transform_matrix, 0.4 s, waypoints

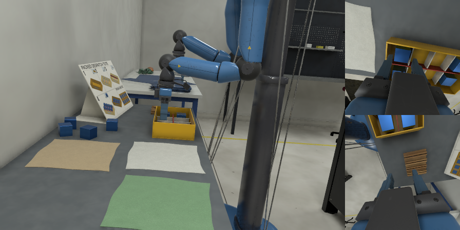R 307 -243 1002, 0 0 -100, 100 1 0, 53. L 359 125 889, 1 0 -100, 1 -100 0, 53. Base. Camera 347 1302 1193, -2 -97 -25, -100 0 7
right matrix: -0.011 1.000 0.001 0.307 1.000 0.011 0.003 -0.243 0.003 0.001 -1.000 1.002; gripper: 0.053
left matrix: 1.000 0.007 0.011 0.359 0.007 -1.000 -0.004 0.125 0.011 0.004 -1.000 0.889; gripper: 0.053
base: 0.000 0.000 0.000

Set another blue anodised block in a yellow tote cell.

right matrix: -0.011 1.000 0.002 0.307 1.000 0.011 0.003 -0.243 0.003 0.002 -1.000 1.002
left matrix: 0.999 0.043 0.001 0.423 0.043 -0.999 0.001 0.115 0.001 -0.001 -1.000 0.906; gripper: 0.065
